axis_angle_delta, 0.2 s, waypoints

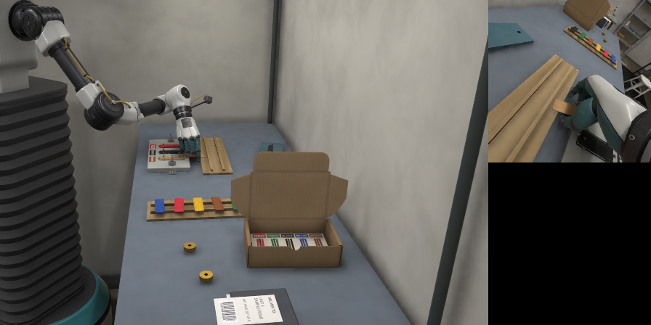R 293 -578 18, 9 -14 -99, -73 -68 3, 29, tips 15 17 124, 15 78 126, 6 43 74, -10 40 66, -21 39 59. Base. Camera -1078 -1493 652, 82 43 -37, 48 -88 3

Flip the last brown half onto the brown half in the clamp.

position: 0.0 0.0 0.3; gripper: 3.3; thumb: 0.0 -0.3 0.0; index: 0.0 0.3 0.0; middle: 0.0 0.0 0.0; ring: 0.0 0.0 0.0; little: 0.0 0.0 -0.1
base: 0.0 -0.1 0.0
